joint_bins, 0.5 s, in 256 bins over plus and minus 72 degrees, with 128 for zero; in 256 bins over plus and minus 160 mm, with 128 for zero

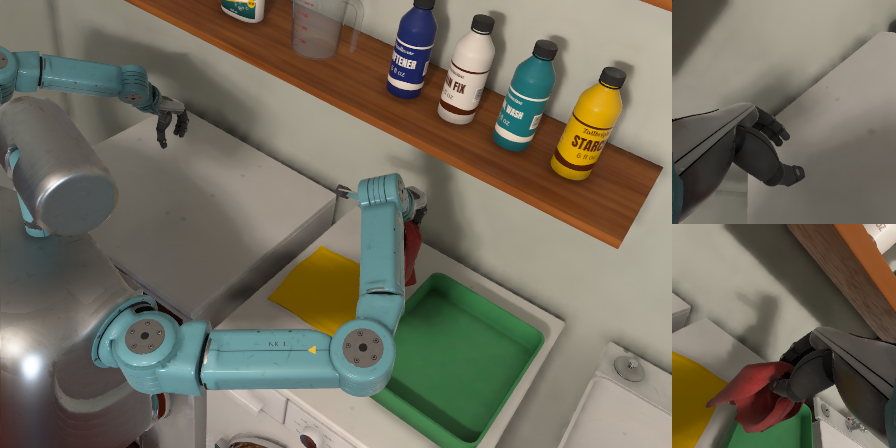R joints 111 60 -83 95 67 -70 41, 614 -351 1124, 18 -2 -98, 98 -8 18, 12, tips 15 34 124, 21 62 125, 4 60 125. L joints 119 47 -121 85 74 -50 56, 641 317 976, 1 0 -100, -99 -14 0, 46, tips 15 -17 125, 21 -77 125, 4 -78 125. Torso joints 272. Base. Camera -302 -706 1982, 65 36 -67, 58 -80 14

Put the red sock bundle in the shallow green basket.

131 135 125 108 133 135 111 32 128 127 129 129 129 128 128 128 129 128 128 128 128 128 128 128 122 128 128 128 128 128 128 128 128 128 127 128 128 128
